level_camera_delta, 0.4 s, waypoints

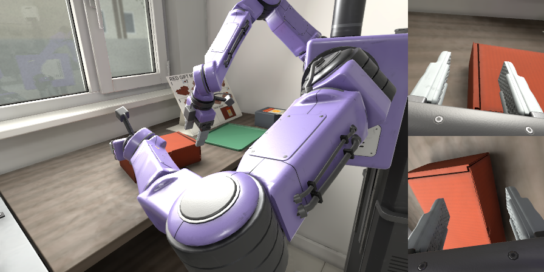R -42 262 733, -24 89 40, 46 46 -76, 70. L -241 253 646, -51 25 82, 85 0 53, 60. Base. Camera 382, -2 35 94, 100 4 0

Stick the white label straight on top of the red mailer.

R506497501500500501500 L506496501500500501500 B401508406
